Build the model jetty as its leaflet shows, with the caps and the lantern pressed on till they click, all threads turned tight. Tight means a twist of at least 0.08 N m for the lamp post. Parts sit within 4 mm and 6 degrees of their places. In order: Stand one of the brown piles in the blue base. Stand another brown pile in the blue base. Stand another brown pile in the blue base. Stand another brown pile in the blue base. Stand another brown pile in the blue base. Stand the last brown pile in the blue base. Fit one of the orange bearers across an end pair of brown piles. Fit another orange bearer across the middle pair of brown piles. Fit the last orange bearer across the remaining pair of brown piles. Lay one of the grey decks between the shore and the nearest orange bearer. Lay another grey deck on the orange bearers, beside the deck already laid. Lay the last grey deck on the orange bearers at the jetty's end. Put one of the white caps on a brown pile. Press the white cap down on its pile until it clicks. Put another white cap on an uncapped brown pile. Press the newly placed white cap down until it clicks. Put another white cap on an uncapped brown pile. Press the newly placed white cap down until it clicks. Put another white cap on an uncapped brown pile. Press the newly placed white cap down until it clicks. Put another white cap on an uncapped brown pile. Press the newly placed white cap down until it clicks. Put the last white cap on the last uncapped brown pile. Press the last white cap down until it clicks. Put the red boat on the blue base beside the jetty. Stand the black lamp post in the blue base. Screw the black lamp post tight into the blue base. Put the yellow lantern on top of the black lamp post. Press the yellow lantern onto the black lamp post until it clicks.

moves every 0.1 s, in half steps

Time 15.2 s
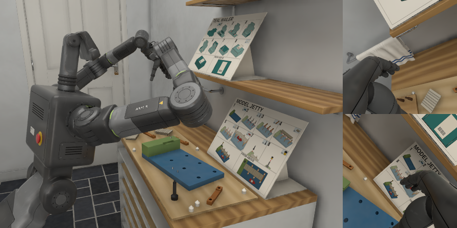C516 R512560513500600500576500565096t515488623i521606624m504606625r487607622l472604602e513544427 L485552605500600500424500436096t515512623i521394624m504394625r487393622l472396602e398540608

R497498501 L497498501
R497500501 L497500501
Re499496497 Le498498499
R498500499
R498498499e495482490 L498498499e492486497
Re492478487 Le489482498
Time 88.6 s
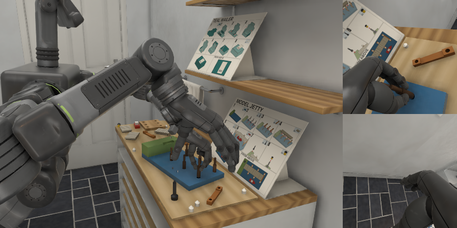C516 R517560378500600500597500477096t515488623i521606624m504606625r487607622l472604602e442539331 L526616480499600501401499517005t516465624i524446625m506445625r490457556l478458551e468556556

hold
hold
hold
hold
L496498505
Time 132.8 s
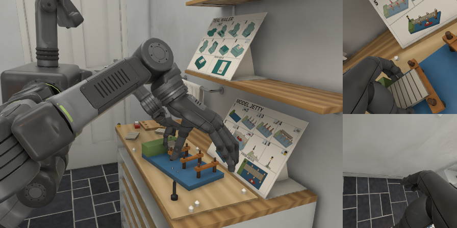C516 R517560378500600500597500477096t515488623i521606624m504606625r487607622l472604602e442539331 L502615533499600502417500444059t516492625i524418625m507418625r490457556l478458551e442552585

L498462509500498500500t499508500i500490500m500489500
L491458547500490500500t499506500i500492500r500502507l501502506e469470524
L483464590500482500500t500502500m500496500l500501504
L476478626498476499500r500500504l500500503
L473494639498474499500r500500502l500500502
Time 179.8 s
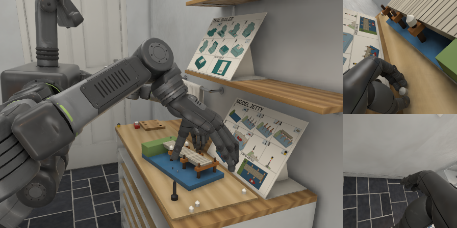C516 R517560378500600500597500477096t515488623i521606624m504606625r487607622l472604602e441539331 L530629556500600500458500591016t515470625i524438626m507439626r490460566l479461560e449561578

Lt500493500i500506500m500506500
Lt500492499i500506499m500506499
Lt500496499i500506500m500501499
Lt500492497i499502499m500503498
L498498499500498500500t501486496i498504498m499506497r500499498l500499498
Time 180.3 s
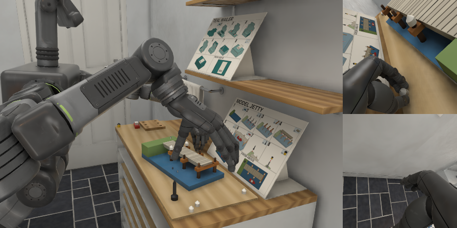C516 R517560378500600500597500477096t515488623i521606624m504606625r487607622l472604602e441539331 L530629556500600500458500591009t515467625i524444626m507443626r490460566l479461560e449561578

L498484499t502480494i498506497m499509497r500500497l501500497
L498464493500498500500t502480494i498508497m499510496
L500442464500490500500t502482494i498509497r500500497l501500497e488462519
L497428432500480500500r500500497
L495426405500474500500l500500498
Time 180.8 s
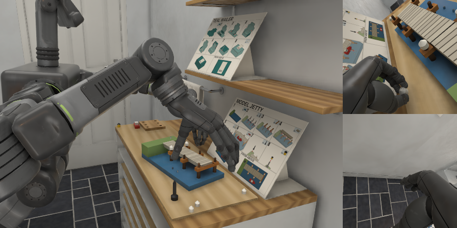C516 R517560378500600500597500477096t515488623i521606624m504606625r487607622l472604602e441539331 L530618547499600501449499586007t515465625i524443626m506444626r490460561l479461555e447555581

L495428392500470500500r500500497l500500498
L496436382498466499500e511446499
L495446379498464499500i498510496r500499497l500499498
L494460381498466499500
L495474389499468502500
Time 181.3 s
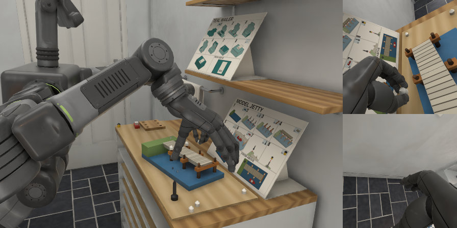C516 R517560378500600500597500477096t515488623i521606624m504606625r487607622l472604602e442539331 L529606521500600501430500571007t515465625i524443625m506444626r490459558l479460553e450543580

L497500426499478502500r500499498l500499498
L497520468e515496484
L498522496498496499500
L498510503r499498499l500499499
hold
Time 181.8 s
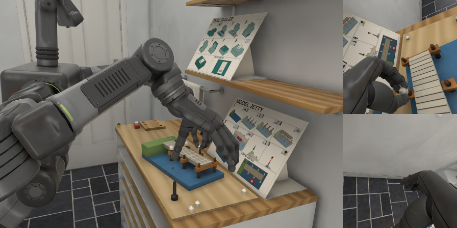C516 R517560378500600500597500477096t515488623i521606624m504606625r487607622l472604602e441538331 L529608511500600500423500564007t515465625i524443625m506444626r490458556l478459551e454540576

hold
hold
hold
L499498502
L499500502502500501500
L499508502
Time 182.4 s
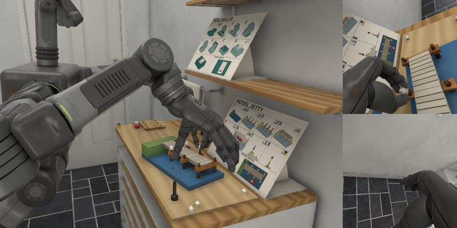C516 R517560378500600500597500477096t515488623i521606624m504606625r487607622l472604602e441539331 L529609511499600501423499564007t515465625i524443625m506444626r490457556l478458550e454541576

L499512502
L497514500
L497510500
hold
L499502502
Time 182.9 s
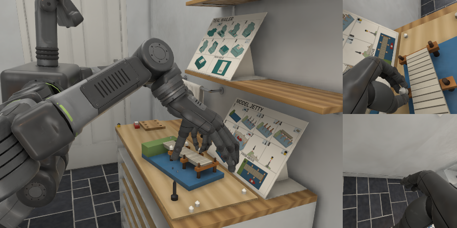C516 R517560378500600500597500477096t515488623i521606624m504606625r487607622l472604602e441539331 L529611511499600501423499563007t515465625i524443625m506444626r490457556l478458550e454542576

Lt501483494
hold
hold
L496498502t500491498i499504499m500505498
L496496502t501500500i500499500m500500501
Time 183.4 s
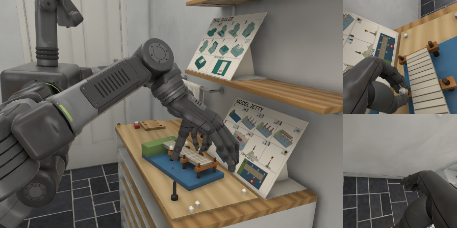C516 R517560378500600500597500477096t515488623i521606624m504606625r487607622l472604602e441539331 L529611511499600501423499564008t515466625i524443626m506444626r490457556l478458550e454542576

Lt500501500m500499500
Lt500501500i500498500m500498500
L499498502t500501500i500498500m500498499
L499494502t500502500i500497500m500497500
L499472502t500507499i500491499m500490499r500501504l500501503
